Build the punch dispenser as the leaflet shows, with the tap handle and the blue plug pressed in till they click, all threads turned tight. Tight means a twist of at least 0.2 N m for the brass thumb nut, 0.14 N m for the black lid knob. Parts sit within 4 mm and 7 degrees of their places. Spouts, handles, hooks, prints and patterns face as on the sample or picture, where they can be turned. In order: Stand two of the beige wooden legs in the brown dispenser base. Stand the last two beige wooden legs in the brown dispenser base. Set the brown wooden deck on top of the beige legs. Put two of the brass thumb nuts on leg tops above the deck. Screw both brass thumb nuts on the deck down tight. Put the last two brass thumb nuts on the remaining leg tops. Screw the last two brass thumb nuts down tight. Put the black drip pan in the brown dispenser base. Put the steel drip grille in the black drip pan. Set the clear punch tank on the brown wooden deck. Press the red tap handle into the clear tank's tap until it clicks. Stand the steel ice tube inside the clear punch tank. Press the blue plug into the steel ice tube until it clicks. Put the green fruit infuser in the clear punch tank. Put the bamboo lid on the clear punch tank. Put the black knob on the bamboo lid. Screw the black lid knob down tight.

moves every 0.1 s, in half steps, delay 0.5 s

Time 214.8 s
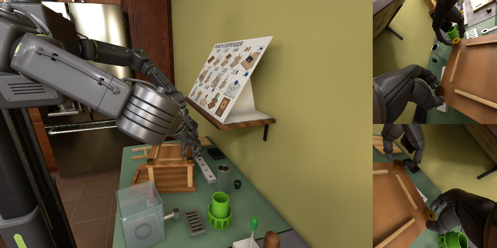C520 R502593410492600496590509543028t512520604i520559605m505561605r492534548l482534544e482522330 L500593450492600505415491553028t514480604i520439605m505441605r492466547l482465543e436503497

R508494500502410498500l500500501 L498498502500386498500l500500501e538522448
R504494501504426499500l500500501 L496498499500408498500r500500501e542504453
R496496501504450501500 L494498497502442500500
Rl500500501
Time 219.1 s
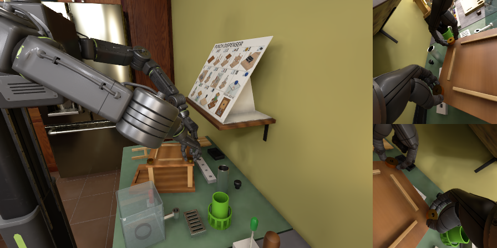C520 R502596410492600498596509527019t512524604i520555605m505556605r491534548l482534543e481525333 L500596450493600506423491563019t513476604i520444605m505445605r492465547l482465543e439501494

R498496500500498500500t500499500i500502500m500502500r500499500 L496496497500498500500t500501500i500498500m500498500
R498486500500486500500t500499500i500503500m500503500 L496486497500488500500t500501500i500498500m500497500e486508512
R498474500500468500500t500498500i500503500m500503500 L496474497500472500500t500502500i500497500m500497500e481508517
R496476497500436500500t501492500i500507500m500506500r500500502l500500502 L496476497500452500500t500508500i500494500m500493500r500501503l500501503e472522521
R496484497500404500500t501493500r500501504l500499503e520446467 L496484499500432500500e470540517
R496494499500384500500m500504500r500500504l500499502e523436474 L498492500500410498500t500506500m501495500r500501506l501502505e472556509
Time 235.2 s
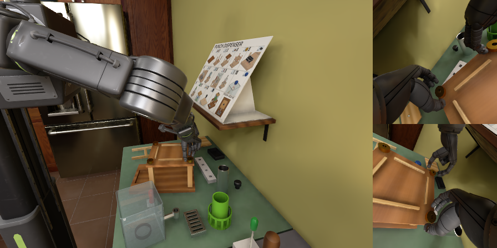C520 R500593411496599490536511593038t512514605i520564605m505564605r492534552l481534547e486512328 L500593450490600499401490489038t512485604i520436605m505435605r492466551l482468548e433511497

Rl500500501 Lr500501501
Rl500500501
hold
R498502502t500503500i500498500m500497500l501499501 L498502500t500498501i500502501m500502501
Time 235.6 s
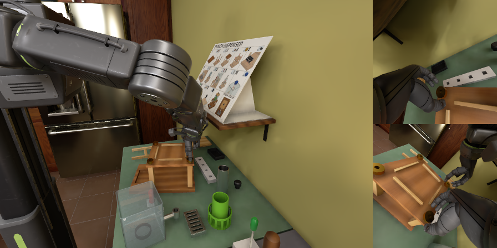C520 R501593411502600490488510599038t512514605i520564605m505564605r492534554l482533548e488506332 L500593451494600493426491434038t512486604i520436605m505435605r492465554l482468549e438515490

R498516500t500509500i500492500m500492500 L498516498t500492501i500507501m500508501e510498490
R496528501t500510500i500491500m500491500 L496528497t500489500i500511500m500511500e513496486
Rt501506499i499498500m500498499r500500499 L498524500t500497499i500502499m500502499e512496488
R498510500500502500500t501500500i500499500m500498500r500500499 L498510502t501491498i499505499m500505498r500500499
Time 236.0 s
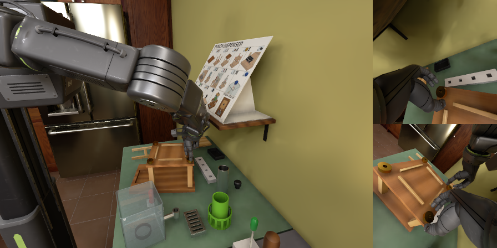C520 R501592411502600491482509598038t512514605i520564605m506564605r492534556l482533549e488508332 L500592450494600494430491429038t512486604i520436605m505435605r492466556l482468550e439515488

Rt500499500i500495500m500496500 L498502502500502500500t500497499m500502499
R498498500500506500500t500507498i500495499m499496499 L496498499500508500500t501489498i499507499m500507499r500500498l500499499
R498498500500524500500t501515496i499493498m499494497r500500498l500500498 L498498500500542500500t501483495i499509498m500509498r500500497l501500498
R498500500500544500500t502521494i499493498m499493497 L498500498500582500500t502481494i499510497m500509497
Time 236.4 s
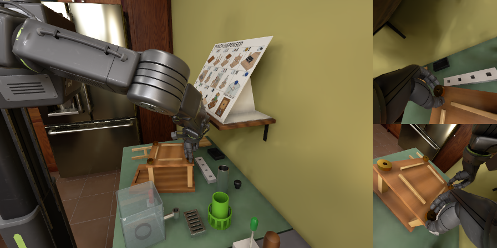C520 R501595411502600491482509598023t512521605i520557605m506557605r492534556l482533550e488510332 L500595450494600494430491429023t512478605i520443606m505443605r492466556l482468550e440515487

R498498500500560500500t502518495i499493498m500492497r500500497l501500498 L498498498500612500500t502481494r500500498l501500498
R496498501500564500500t502517495m500491497l501500498 L496498497500624500500t501483495i499509498m500507498r500500498l501500498
R496498501500566500500i499492498m500490497r500500498 L496498497500618500500t501486496i499508498m500506498r500500498e488460528
R498498500502566500500r500500498l500500498 L496500497500606500500t501483495i499509498r500500498l500500498
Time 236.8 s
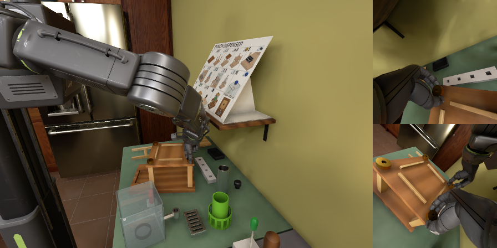C520 R501596411501600491484509598021t513521604i520554605m505555605r492534555l482532550e487510333 L500596450494600494428491431021t513478604i519444605m505444605r492466554l482467549e441514486

R500498500502568498500r500500498l500500498 L498498498498588500500t501481494i499510497m500508497r500500498l500500498
R500498498502572498500 L498498498498572500500r500500498e518462493
R502498498500582498500t502518494r500500498l500500498 L498498498498560500500r500499498l500499498e518470489
R500498498500596498500 L498498498500554500500t500487496i499507498m500505498e521474484
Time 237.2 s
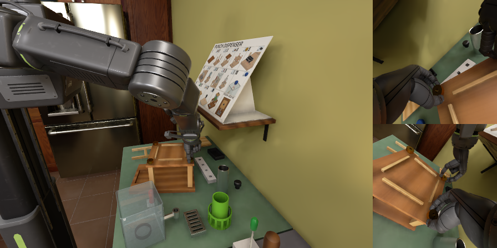C520 R501596411498600490516510598018t512524604i520554605m505556605r492534552l483533547e488506333 L500596450491600499402491485019t513477604i520444605m505445605r492466551l483467547e437510493

R500498498500610498500 L496500497500550498500e524476480
R501498496500616498500r500501499l500501499e481554537 L498498498500546498500r500499499l500499499e515488487
R498498498500586498500 L498498498500532498500i499506498
R498498498500550498500
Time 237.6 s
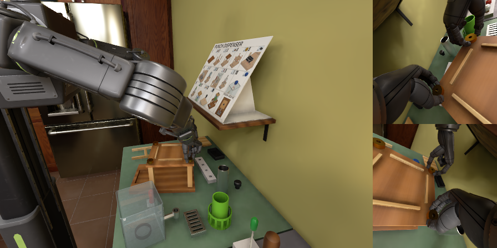C520 R501596411495600492552509585018t512523604i520553605m505555605r492533550l483533545e485514328 L500596450491600503407491535019t513477604i520445605m505446605r492467549l482467545e438503495

Lr499499499l500499500
Rt503518494r499501499l500501500
hold
hold
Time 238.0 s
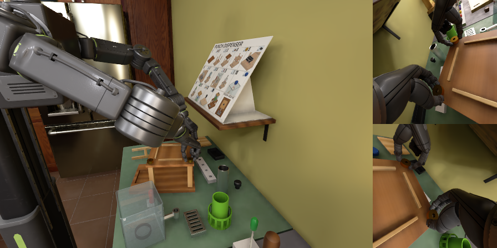C520 R501596411492600497591509540018t512524604i520553605m505556605r492534549l482533544e482523330 L500596450493600505420491559020t513477604i520445605m505446605r492465548l482466543e441499493

Rt501509498i499496499m500495498 L496498499t500493498i500503499m500502499
R498498502t499500500i500499500m500499500r501499500l500499500 L498500500t501500500i500500501m500501500
Rt500499500i500501500m500501500 Lt500501500i500499500m500499500e493516503
R496496499500498500500t500499500i500502500m500502500 L496496499500498500500t500502500i500499500m500498500
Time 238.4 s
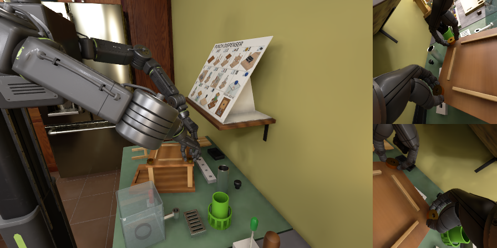C520 R501596411492600498596508526018t512524604i520553605m505556605r492535548l482534543e481526333 L500596450493600505423491563020t513477604i520444605m505445605r491464547l482465543e441499493

R496486497500486500500t500499500i500503500m500503500 L494484499500488500500t499502500i500498500m500497500e490504510
R496474497500470500500t500498500i500503500m500503500 L494474497500472500500t500502500i500497500m500497500e482502519
R498476498500436500500t500493500i500508500m500507500r499500503l500500502 L495476495500452500500t499506500i500493500m500493500r500501503l500502502
R496484497500404500500i500508500r500499503l500500503 L496486497500432500500i500494500l500501502
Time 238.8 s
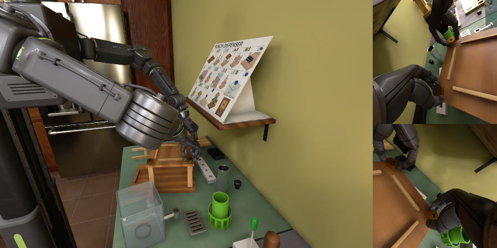C520 R501596411492600498596508526020t512522604i520554605m505556605r492535548l482534543e481526333 L501596450493600506423491563022t514478604i520443605m505445605r491464547l482465543e441500493

R496492499500384500500r500500506e523436474 L500492500500410498500m500495500r500501506l501502505
R496496499500376502500r500500504l501499504 L502496502500392498500l500500503
R498498500502382502500 L504496503501378496500t500501500l500500502e494562480
R500496500502390502500r500500502l501500503 L502496502501372496500r500500502l500500501
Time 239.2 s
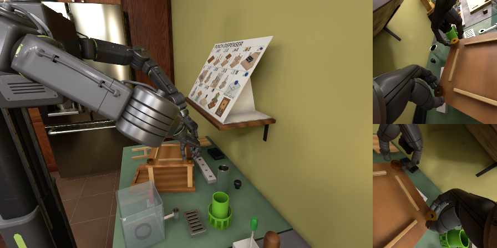C520 R501594411492600497593508537025t512520604i520557605m505559605r492534548l482534543e481524332 L500594450492600505418491556027t513481604i520441605m505442605r491464547l482465543e439500495

R504494499502400498500r500500502l500500501 L500496502501376496500r500500502l500500501e527538454
R508494500503408496500i499500500l500500501e506490523 L496498499500384498500e540522449
R504494501504426499500l500500501 L496500499502408498500l500500501e544504451
R498496502504452501500 L496498497502444500500r500501501
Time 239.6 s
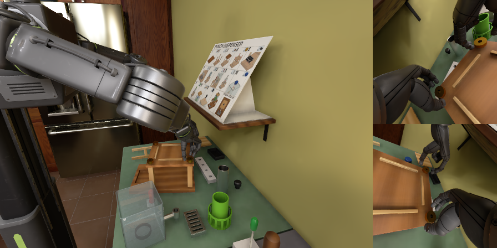C520 R500593411495599491551510585037t512515604i521564605m506565605r492534553l482533547e485515327 L500593450490599501401490508037t513485604i520436605m505436605r491466553l482467547e433509498

L496498497l501500501
R496498499
hold
hold
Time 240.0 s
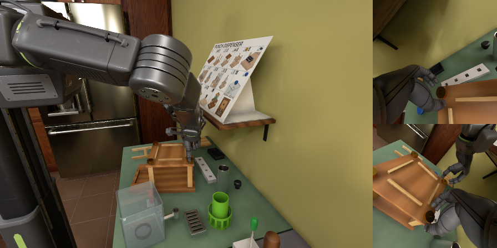C520 R501593411501599490497510599038t512514604i520565605m506565605r492534555l482533549e489504332 L500593451493600494419491442037t513486604i520436605m505436605r491466555l481466548e436516492

R496514501t501503500i500497500m500497500 L496514497t500497500i500503500m500502500l500501501e508500489
R496528499t501508500i500492500m500491500 L496528497t500492500i500509500m500508500e513496484
R496526499t501512500i500488500m500488500 L496524497t500488500i500512500m500511500e513496486
R498512500t501507499i500497500m500497499 Lt500496500i500502500m500501500
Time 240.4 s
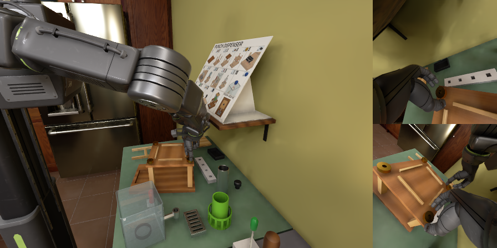C520 R501593411502600492482509598038t512514604i520565605m506565605r492534555l482533550e488508332 L500593450494600494430491429037t513486604i520436605m505436605r491467556l482467549e439516488

Rt501515496i499494498m499494497r500500498l500500498 L496500499t501489497i499504498m500504498r500499498l500499498
R498498500498506500500t502524491i499491496m499491495 L496500499500508500500t502480493i498508497m499507497r500500497l501500498
R498500502498524500500t502526490i499489496m499489495r500500497l501500498 L498500500500542500500t503476491i498513496m499511496
R500498502498544500500t503525490i499489497m500488496l501500498 L498500500500582500500r500500498l501499498
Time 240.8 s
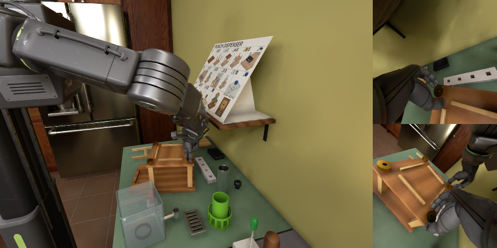C520 R501595411501600492482509598029t513519604i520560605m506560606r492534555l482533550e488509332 L500595450494600494430491429028t513481604i520441606m505440605r491467556l482467550e440515487

R500498502500558500500r500500498 L498500500500612500500t502477491i499515495m500512496r500500498l501500498
R498500502502562500500m500488496r500500498l500500498 L498500500500622500500i499515495r500500498
R498500502502562500500t502525490r500500498l500500498 L498502498500616500500r500500498l500500498e488460528
R498500500502562500500r500500498 L498502498498606500500t502476491i498515496r500500498
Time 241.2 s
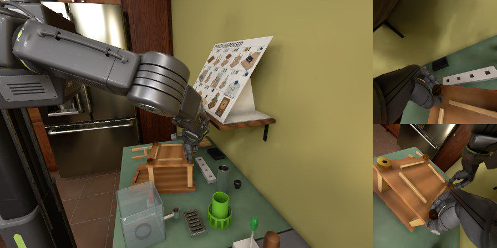C520 R501596411501600491484509598019t513524604i519555604m505556604r492534554l482533548e487510333 L500596450494600494428491431020t513475603i519443605m505443604r491466554l482467548e441515487

R500500500500564498500 L496502497498588500500
R500500500500568498500t504526490r499500498l500501498 L496502497498572500500t503476490i498514496r500499498l500500498e515462497
R500502500500576498500 L496502497500560500500e516474491
R500502498500588498500 L496502497500554500500e519478485
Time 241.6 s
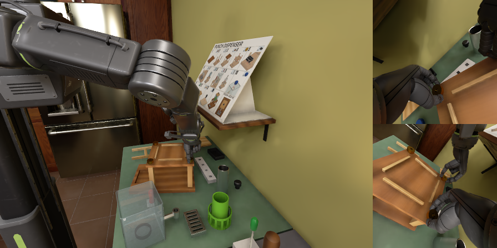C520 R501596411498600491515510598018t513524604i520554604m505556604r492534551l483533546e489506333 L500596450491600499402491485018t513475604i520444605m505445604r492467551l483467546e437511493

R502502498500602498500t507526489m499487495r500501499l500501499 L494504497500550500500e522478482
R501504496500608498500 L496504497500546500500t501476490r500499499l500499499e520484481
R501502496500584498500 L496502497500532500500
L497502495
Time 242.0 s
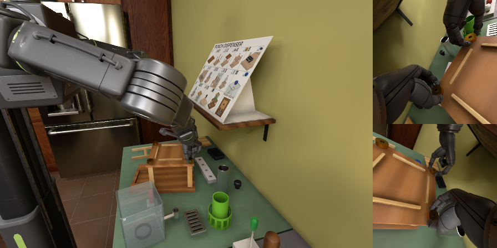C520 R501596411495600492549509587018t511524604i520553604m505556605r492534549l482533544e486513329 L500596450492600503407491534018t513475604i520444605m505445604r492466549l482467544e438504495

Rt510526490r500501499
Lt499477491r500499499l500499500
Rt512526490
hold
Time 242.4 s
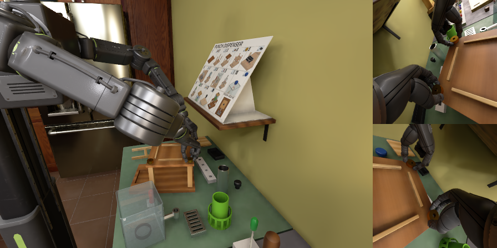C520 R501597411492600496587509548018t509524604i520553604m505556605r492534548l482535543e482523330 L500597450493600505420491559018t514475604i520444605m504445604r492465548l482466543e440500493

R498502498t507514496i499495498m500493497 L496502497t499488496i499507498m500505498
R498500500500500500500t499500500i500499500m500499500 L496500499500500500500t500499500i500500501m500501500r500501500l500501500
R496500501t499499500i500501500m500501500 L498500500t500501500i500499500m500499500e493512505
Rt500499500i500502500m500502500 Lt500501500i500498500m500498500e491516506
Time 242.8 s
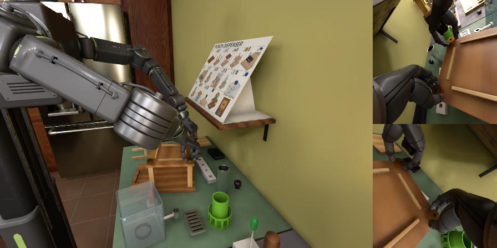C520 R501597411492600497593508536018t508524604i520553604m505556605r492535547l482535543e481525332 L500596450494600506423492563018t515475604i520444605m504445604r492464547l482465543e441499493

Rt501499500i500503500m500502500 L494492499500492500500t499501500m500497500e490510510
Rt501498500i500503500m500502500 L493478495500480500500t499502500i500497500m500497500e485504515
R498490498500492500500t503491500i500509500m500508500r500500502l500500502 L493472493500462500500t499509500i499493500m500492501r500501503l500500501e473514523
R499474494500480500500t503492500m500510500r500499503l500499503 L495478495500442500500t498508500i499494500m501493501l501501504
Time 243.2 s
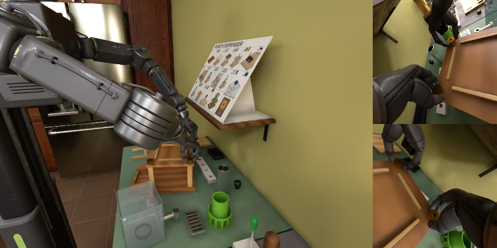C520 R501597411492600498593508536020t508523604i521553604m505557605r492535547l482535543e481526332 L500596450494600506423492563020t515477604i521443606m504445604r492464547l481465543e441499493

R501470494500454500500t503494500i499507500m501506500r500498504l501498503 L498488500500420500500r500501506
R499478496500422502500t503498501i499503501m501500501r500499505l500499504e522448472 L502494502500400500500i500499500l501502504
R500488498500400502500e525438478 L504496503500384498500l500501504e488562488
R498496498500388502500m500497500e528430493 L502496502500374498500r500500502l500500503
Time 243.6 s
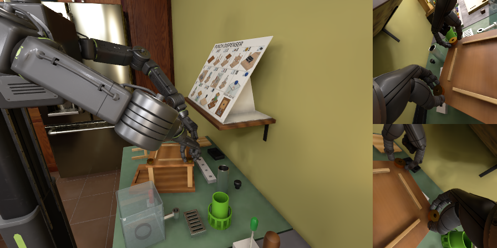C520 R501597411492600497593508536025t508521604i521556604m505560605r492535547l482535543e480526332 L500595450494600505419492558025t515479604i521440606m504442604r492465547l481466543e439501495

R498498498500390500500r500500502l500500501 L500498502500368498500r500500502e525542456
R498498500502394500500r500500502l500500501 L498498500500368498500e539530444
R500496500502402500500 L496498499502390498500e545512445
R504494501502408498500e511476529 L496498499502432498500
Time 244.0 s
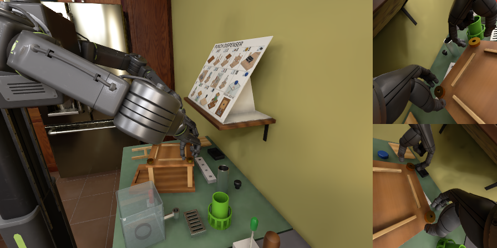C520 R501593411493600495578509562039t512514604i520565605m506567605r492534552l482533547e482521328 L499593450490600502402490516038t513486604i520435606m505436605r492466553l482467547e433508498

R504494503502418498500l501499501
R498496502502442500500
hold
R494498501502488500500
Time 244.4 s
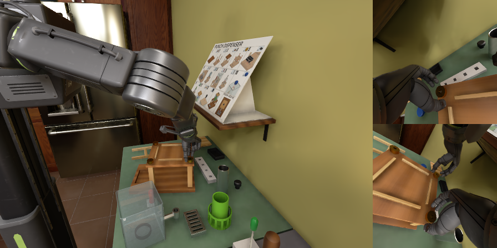C520 R500593410497599490526510596038t512514605i520565605m505564605r492534555l482533549e487509329 L500593450492600494417490445038t513486604i520435606m505436605r492466555l482467550e435516493

R496498499
hold
hold
R498514500t500502500i500499500m500499500 L500514498t500499500i500502500m500501500e510496490
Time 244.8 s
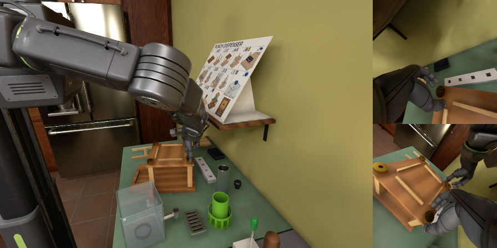C520 R501593411501600491484510598038t512514605i520565605m505564605r492534556l482532550e488507332 L500593450494600494430491429038t513486604i520435606m505436605r492466555l482467550e439516488

R498528500t500507500i500493500m500494500 L500528498t500494501i500507500m500507500e516496483
R498526500t500513500i500488500m500488500 Lt500488500i500512500m500512500e515496485
R500512500t500509500i500491500m500491500 Li500506500
Rt501508498i500496499m500497499r500500499 L498500500t500495500i500506500m500505500
R498498502500502498500t501517494i499495497m500496497r500500498l500500498 L496498499500506500500t500500499i499503499m500502499
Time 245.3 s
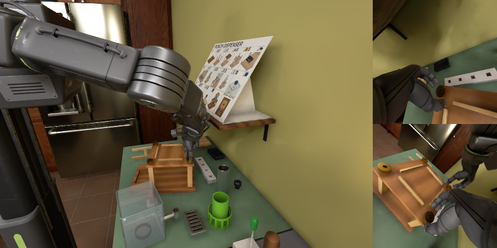C520 R501593411501600491482509598038t512514605i520565605m505564605r492534556l482532550e488508332 L500593450494600494430491429038t513486604i520435606m505436605r492466555l482467550e439516488

Rt502526489i498490496m499491495 L498500500500536500500t501490497i499508498m500507497r500500499
R498498502500508500500t502526489m499490495r500500497l501500498 L498502498500568500500t502479493i498512496m500512495r500500497l500500498
R498498502500532500500t502526490i499488497m499489496l501500498 L496502497500590500500t502473490i498515495m500514494l501500498
R498498502500560500500r500500498e505482497 L496500497498598500500t500481494i499510497m500510496
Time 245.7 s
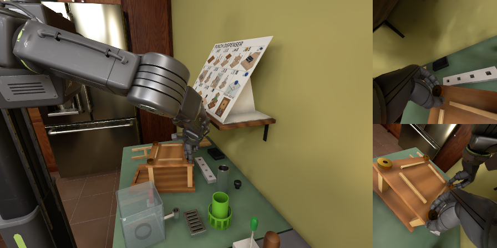C520 R501596411501600491482509598022t513521605i520555606m505556605r492534556l482532550e487511333 L500596450494600494430491429022t513478605i520444606m505444606r492466555l482467550e441516486

R498500502500580500500t502525490r500500498l500500498e496504481 L496502497498598500500r500500498l501499498
R498500502500592500500r500500498l500500498 L498502498498594500500t499479492i498512496m500511495r500500498
R500500500502592498500t506526490i498491497r500500498 L498502498500570500500t499477491i498513496m500512495r500500498l500500498
R504500499503590496500t510526490i498493497m500487495r500500498l500501498 L498500498500540500500t498475490i498514495m500512495r500500498l500500498
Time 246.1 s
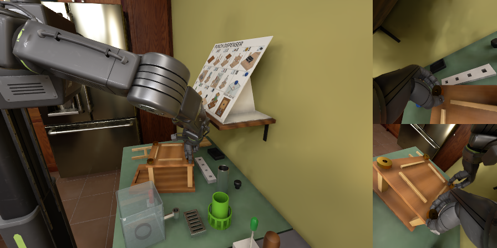C520 R501597410501600491483509598018t514524604i519555604m505555604r492534554l482532548e487511333 L500596450493600495419491442019t514477604i520446605m505445605r492466554l482467549e439514489

R506500499503572496500 Lt496475490i498514495r500500498
R507500497503550496500t514526490r500501498 Lr500500498l500500498
R505500497500530498500 L496502497500502500500
Rt515527490m498486495l500501499 Lt494476490r499499499l500499499
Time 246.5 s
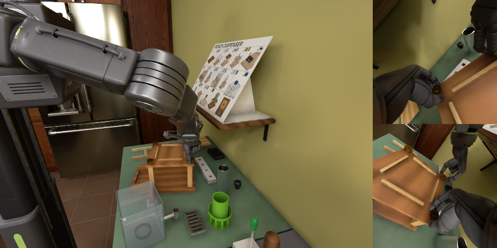C520 R500597411497599490521510597017t507524604i521551604m505556604r492534551l483532546e487511330 L500597450491600500401491493018t516476604i520446605m505446605r492466551l483466547e436509494

Rt516527489r499501499
hold
Rt517527489m498485494l500501499 Lt493476490r500499499l500499499
hold
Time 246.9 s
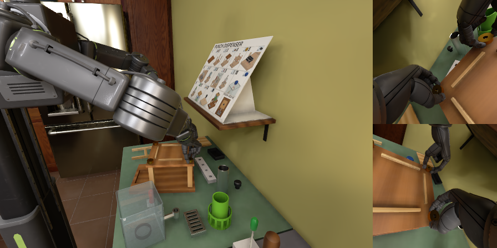C520 R501597411494600493559509580017t505524603i520550604m507557604r492534549l482533544e483520327 L500597450492600501401492511017t518475604i520445605m505446605r492466549l482466545e436507495

R503500496t510517495i498496499m498491497 Lt495485495i499509497m500507497
R500500498500500500500t500503500i500499500m500498500l500499500 L498500498t499497500i500501500m500501500r500500501l500501501
R498498500t498500500i500501500m500501500 L498500500t500501500i500499500m500499500r500501501
Rt499499500i500502500m501502500 Lt500501500i500499500m500499500
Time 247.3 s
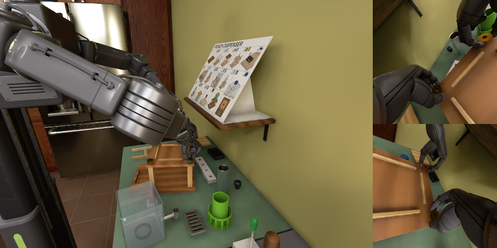C520 R501597411494600494564508576017t507524604i520550604m507557604r492535548l482534543e482521327 L500597450492600501401492511017t518475604i520445605m505446605r491466548l482466544e436507495

Rt500499499i500503500m500502500 Lt500502500i500498500m500498500
Rt500498499i500503500m500503500 Lt500502500i500497500m500498500
R498494498t502492499i500509500m500507500r500500501l500500502 L498492500500494500500t498507500i500492500m500492500r500500502l501500501
R501480496t504492500i500512500m499507500r500500503 L496478497500482498500t497508500i499490500m501492500l500500501
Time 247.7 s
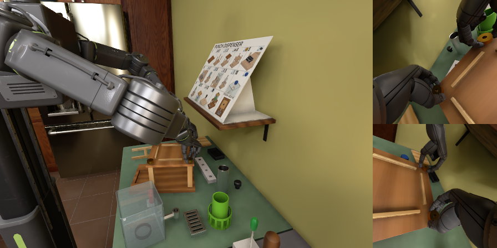C520 R501597411495600494564508577019t507522604i520551604m506557605r491535547l482535543e482521327 L500597450492600501401492511019t517476604i521445606m505445605r492465548l482465543e436507495

R501470496t504494501i499510501m499504500r500499503l501499505 L496470497500460500500t496506500i499493500r500499504l501501505
R501474496t504498501i499504501m499500500r500499505 L496476497500430500500i500498500r500500503l500501504e507518487
Rl501500502 L498488500500404500500t498501500l500500503e515528472
Rr500500504l500500501 L498496500500388500500i500501500r500500502l500500501e524536458
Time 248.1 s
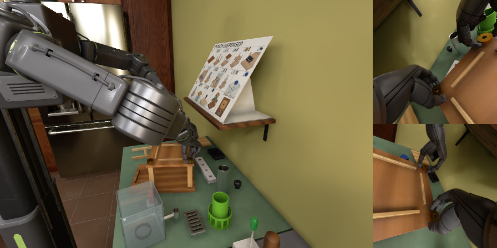C520 R501597411494600494564508576024t507520604i521554604m507560605r491535547l482534543e482521327 L500597450491600501401491511024t518479604i521443605m505443605r492466548l482466544e436507495

Rr500500502l500500501 L498496502500394500500t499500500r500500502l500500501
Rr500500502 L496498499500428500500t499500500
Rl500500501 Lr500500502
Rl500500501 Ll501500501
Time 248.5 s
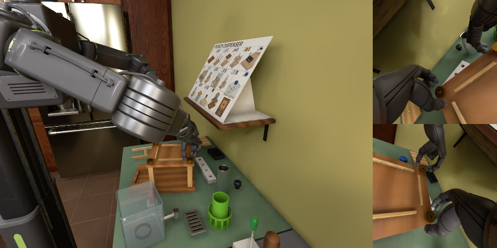C520 R501593411494600494564508576039t511513604i520565605m506565605r491534552l482533547e483519325 L500593450491600499402491485038t514485604i520435605m505435605r492466552l482467548e436508496

hold
hold
Rl501500501 L498514500502500500500t500498500i500502500m500501500
L498526500t500493500i500508500m500507500
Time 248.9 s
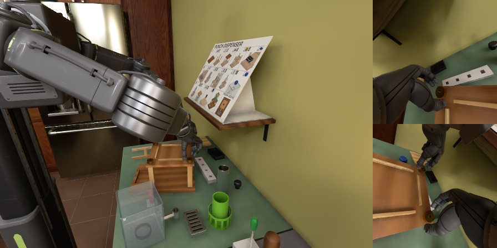C520 R501593410494600494564508576038t512513604i520564605m506564605r491534555l482533548e483519325 L500593450493600494423491437038t513486604i520435605m506435605r492466554l482467549e439513490

L498524500t500488500i500512500m500512500
Lt500491500i500509500m500509500
L498502500t500493499i500504499m500503499r500500499l500500499
L496500499500502500500t501485495i499507497m499505497r500500498l500500498
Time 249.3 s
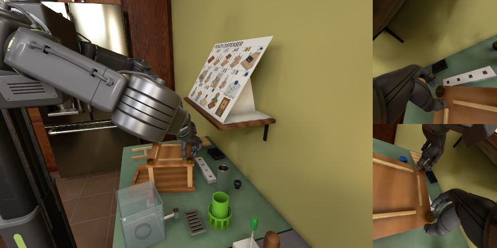C520 R501593411494600494564508576038t512513604i520564605m506564605r491534555l482533549e483519325 L500593450493600494425491435038t513486604i520435605m506435605r492466556l482467550e439514489

Lt503475490i498511495m499510495
L496498499500508500500t503475490i498513496m499511495r500500498l500500498
L498498500500540500500t503475490i498515495m500512495r500500498l500500498e493488517
L498500498500576500500t503483494i499511497m500509497r500500498e488472530
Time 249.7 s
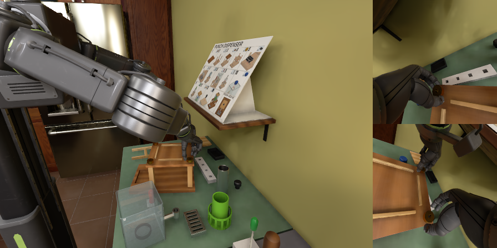C520 R501593411494600494564508576038t512513604i520564605m506564605r491534556l482533550e483519325 L500596450493600495425491435022t513478605i520444606m506444606r492466556l483467550e439516488

Re505494507 L498500498500602500500t502484495m500508498r500500498l501500498
L499502496498610500500t500482494i498512497r500500498
R498500498500502500500 L499502494498608500500t497479492i498514496m500507497r500500498l500500498
L497502493498598500500t495477491i498516495m501508497r500500498e504456513
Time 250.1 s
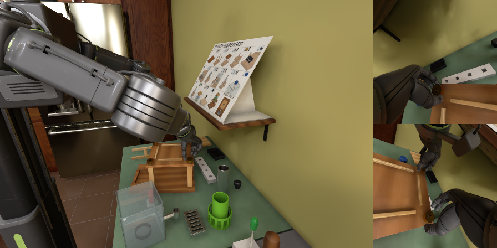C520 R501593411494600494564508576038t512513604i520564605m506564605r491534556l482533550e483519325 L500596450493600495422491437019t512475604i520444605m505444604r492466553l482467548e439516488

L498502491500574500500t494477490i498517495r500500498l500500498
R498498498500500500500 L498500491500550500500t492477490r500500498l500499498
L498500491500528500500r500499498
Lt489477490
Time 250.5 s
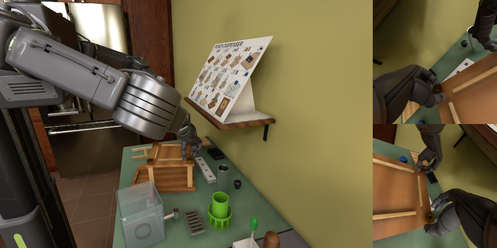C520 R501593411494600493564509576038t512513604i520564605m506564605r491534556l482533550e483518326 L500597451491600500401491487017t519475604i520443605m504447604r492466551l483467546e437511493

hold
hold
Lt487477490i498517494r499499499l500499500
hold
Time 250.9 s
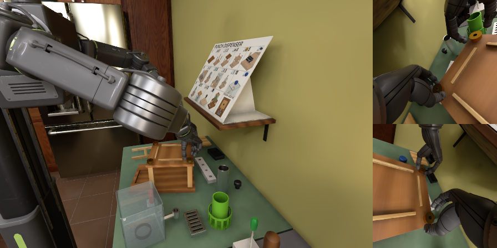C520 R501593411494600493565509576038t512513604i520564605m506564605r491534556l482533550e483518326 L500597451492600503404491527016t521474603i520443605m504448603r492466548l482466543e437504495

L497500493t495489497i499509498m501503499
L498500498t501500500i500500501m500501500r501501501l500501500
L498500500500500500500t501501500i500499500m500499500
Lt499501500i500498500m500498500
Lt498501500m500497500
